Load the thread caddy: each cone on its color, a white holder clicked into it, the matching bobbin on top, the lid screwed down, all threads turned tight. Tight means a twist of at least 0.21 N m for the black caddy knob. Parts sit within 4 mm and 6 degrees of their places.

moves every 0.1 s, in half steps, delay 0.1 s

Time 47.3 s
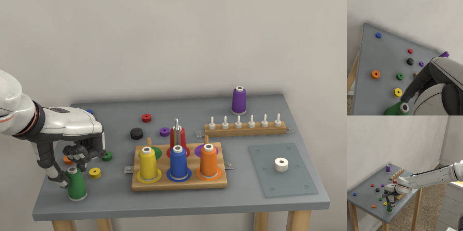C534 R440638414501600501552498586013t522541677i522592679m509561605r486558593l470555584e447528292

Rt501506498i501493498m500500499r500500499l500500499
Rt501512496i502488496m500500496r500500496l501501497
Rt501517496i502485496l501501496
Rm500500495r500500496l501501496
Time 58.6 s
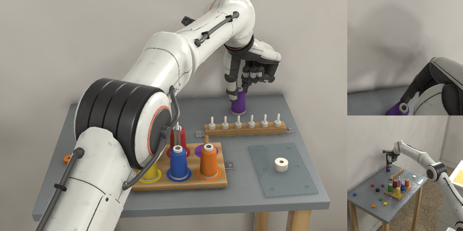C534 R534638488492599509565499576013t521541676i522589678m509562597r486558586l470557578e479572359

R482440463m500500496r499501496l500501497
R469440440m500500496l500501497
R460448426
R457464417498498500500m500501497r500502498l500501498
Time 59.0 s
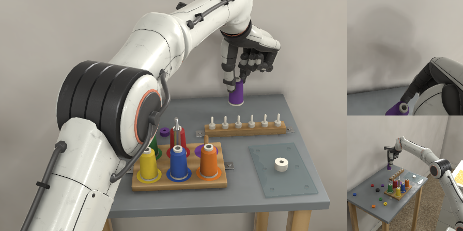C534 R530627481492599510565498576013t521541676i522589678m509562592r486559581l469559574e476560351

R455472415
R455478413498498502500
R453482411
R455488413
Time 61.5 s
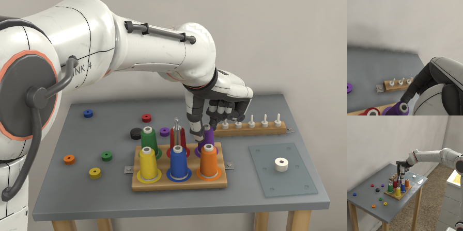C534 R509635441491599509563499577013t521541676i522589678m509563589r486560579l469560572e460534318

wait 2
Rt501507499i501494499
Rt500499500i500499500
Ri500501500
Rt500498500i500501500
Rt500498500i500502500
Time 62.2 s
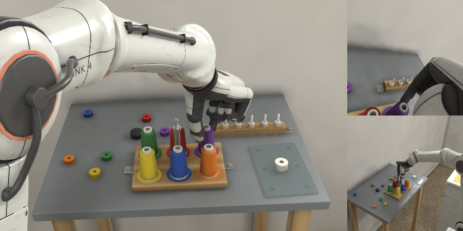C534 R510635441491599509563499577014t521541676i522590678m509563589r486560579l469560572e460534318

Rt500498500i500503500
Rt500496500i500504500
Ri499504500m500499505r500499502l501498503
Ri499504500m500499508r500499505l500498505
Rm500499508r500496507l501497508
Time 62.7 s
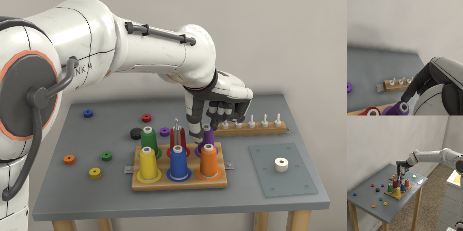C534 R510635441491599509563499577020t521537676i522594678m509563590r486560580l469559572e460534318

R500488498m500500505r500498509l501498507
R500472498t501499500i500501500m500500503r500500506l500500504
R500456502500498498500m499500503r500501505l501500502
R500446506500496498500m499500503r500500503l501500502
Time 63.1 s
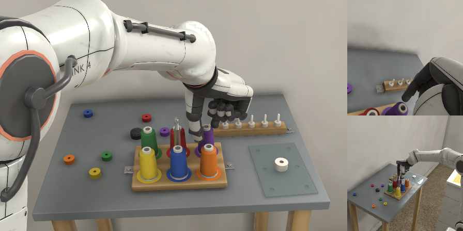C534 R510632441491599509563499577022t521536676i521597678m509562598r486557590l469556581e460533317

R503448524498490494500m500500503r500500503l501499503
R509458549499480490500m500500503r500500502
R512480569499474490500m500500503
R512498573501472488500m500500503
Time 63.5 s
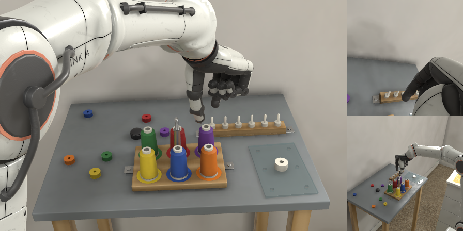C534 R511622447495600507556497583023t522536676i521598678m509561601r486558593l470556584e460534319

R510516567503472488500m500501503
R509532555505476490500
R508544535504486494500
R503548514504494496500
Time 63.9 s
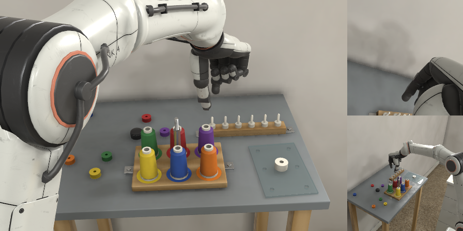C534 R513625461502600506538493592023t522536676i521598678m509561604r486558594l470556584e465541331

R500544502
R500532498
R500516498
hold
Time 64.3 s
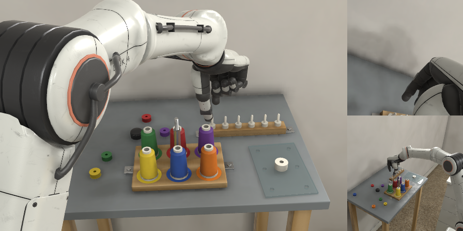C534 R514634464503600508535492593023t522536676i521598678m509562605r486558594l470556584e467543334

R500500498
R500498498
hold
Rt500504500i500495500
Rt500510500i501490500
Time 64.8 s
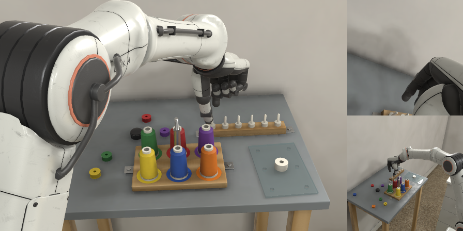C534 R514635463503600508536491593023t522536676i521598678m509562605r486558594l470556584e467543334

Rt500510500i501489500
Rt500510500i501489500
Rt500501500i500498499
Rt500505499i500493498m500500497r500500497l501500498
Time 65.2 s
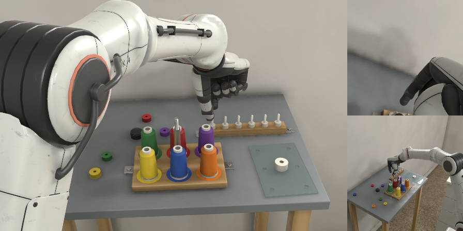C534 R514635463503600508536491593005t522547676i523586678m509562605r486558594l470556584e467543334

Rt500501500i500498500m500500501r500499500l500500501
Rt500501500i500499500m500500501l500500501
Rt500506499i500495499m500500498r500500498l500500499
Rt499498500i499502500m500500501r500500501l501500500
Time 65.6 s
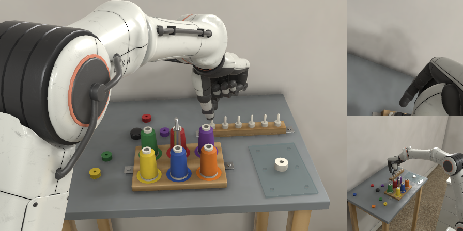C534 R514635463503600508536491593003t522548676i523583677m509562605r486557593l469556584e467543334

Rt500503499i500497499m500500499r500501500l501500499
Rt499498501i499503501m500500502r500500502l500500502
Rt500503500i500499500l500500501
Rt501507498i501494498m500500496r500501496l500501497
Rt501513496i502488496r500500496l501501496
Rt500499501i500503501m499500501r500500501l500500501
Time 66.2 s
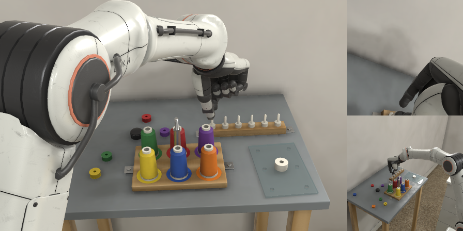C534 R514635463503600508536491593000t522552676i523581677m509562604r486557593l470556584e467543334

Rt500500501i500502501m500500501r500500501l500499501
Rt500496502i499506502m500500497r499501497l500500498
Rt500495501i499504501m500500502r500500502l500500501
Ri499504502m500500503r500500503
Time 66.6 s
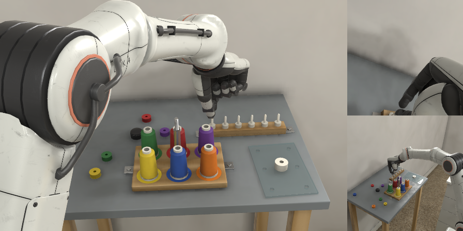C534 R514635463503600508536491593000t522555675i523580677m509562602r486558591l469556582e467543334

Rm500500503r500500503l500500503
Rm500500501r500500501l501500501
R500508498
R500526498
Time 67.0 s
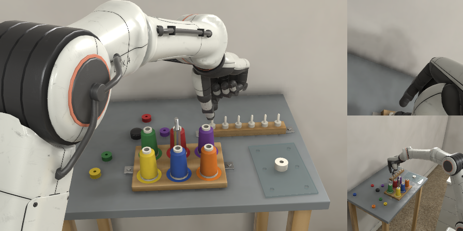C534 R514635463503600508536491593002t522550676i522584679m509562605r486558593l469556584e467543334

R500536498
R500530498
R498518498
R498506498
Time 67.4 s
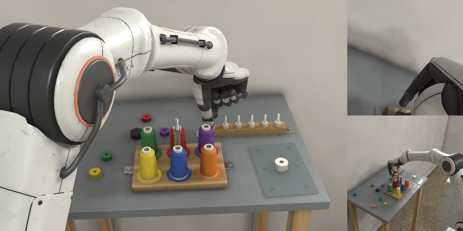C534 R514642463503600508536491593002t522549676i522584679m509562605r486557594l470556585e468544336

hold
hold
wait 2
Rt500504500i501494500
hold
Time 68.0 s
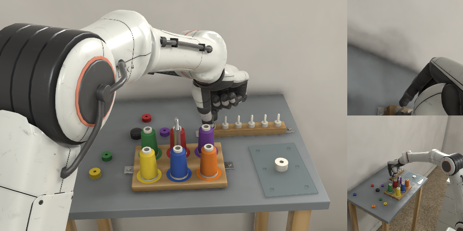C534 R514643463503600508536491593002t522549676i522584679m509562605r486557594l470556585e468544336

Rt500504500i501493499
Rt499504500i500494499
Ri500497500
Rt500504498i500495498r500500499l500500499
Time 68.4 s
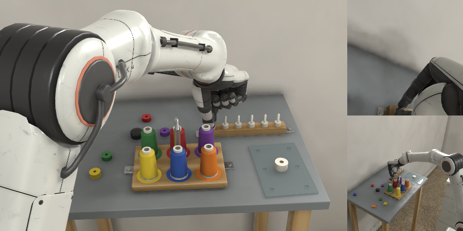C534 R514643463503600508536491593000t521553677i523577679m509562605r486557594l470556585e468544336

Rt501509497i502490496m500500496r500500496l500500496
Rt502514495i503485494l501500496
Rm500500495r500500496l501501496
Rm500500495r500500496l501501496
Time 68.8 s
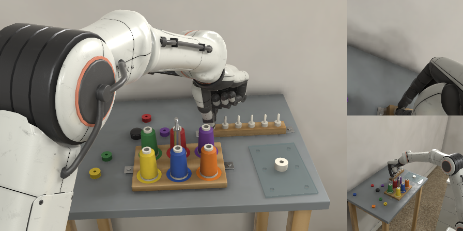C534 R514643463503600508536491593000t521555676i524576678m509562601r486557590l470556581e468544336

R500488498r499500496
R500468498m500500496r499501496l500501497
R498446494500502500500m500500496r500501496l500501497
R493432486500506500500
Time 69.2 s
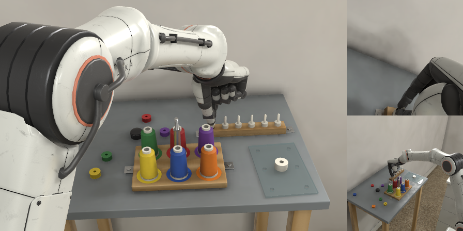C534 R514638463503600508536491593000t521555676i524576678m509562596r486557585l470557577e467544335

R482428469500512500500m500500496r500501496l500501497
R473424448500520500500m500500496l500501497
R466422434500526500500
R462426428498530500500m500501497r499502498
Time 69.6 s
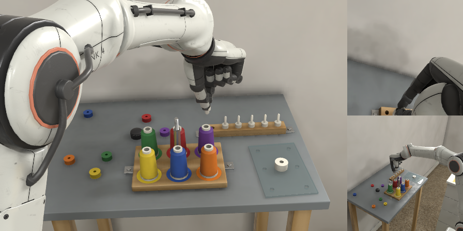C534 R510623455504600509546490588000t521555676i524575678m509562591r486558581l469559573e462537326

R458434424496532500500
R457438417496534500500
R457450415498532500500
R455466413498530500500
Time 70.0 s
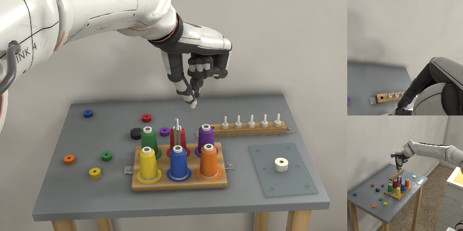C534 R501609439506599508566490574000t521555676i524575678m509563589r486560580l469559572e453530309

R460494424496526500500
R469526442494520500500
R480552463494514502500
R491564483496508502500
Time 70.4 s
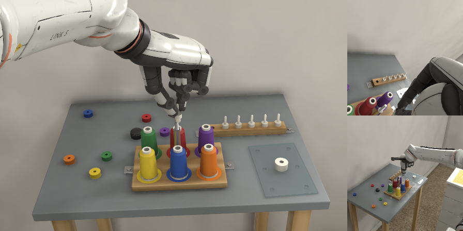C534 R494610424508599507578490561000t521555676i524575678m509563589r486560580l469559572e449528296

R498558496
R498542498t503514495m500501500r500502499l500501500
R498522498
hold
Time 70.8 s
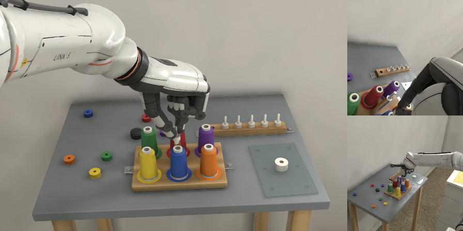C534 R493621423508600505580491560000t522555676i524576678m509564589r486561579l469559572e449528298

R500500498
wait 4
R502500500
hold
hold
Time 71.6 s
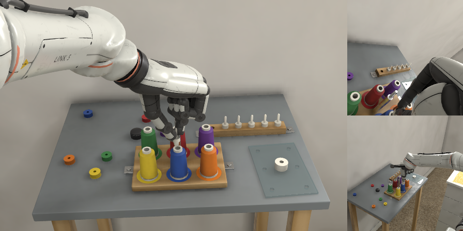C534 R493621423508600505580491560000t522555676i524576678m509564589r486562579l468560572e449529298

hold
R502502498498500498500
R502506500496500496500
R500510500
R500510498
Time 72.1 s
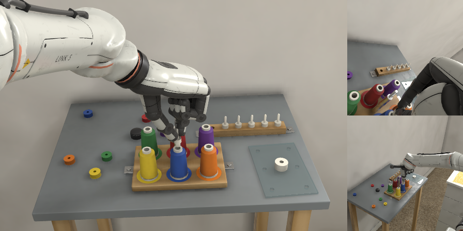C534 R494622423509600503580491560000t522555676i524576678m509564589r486562579l468560572e449529299

R500506498
hold
hold
hold
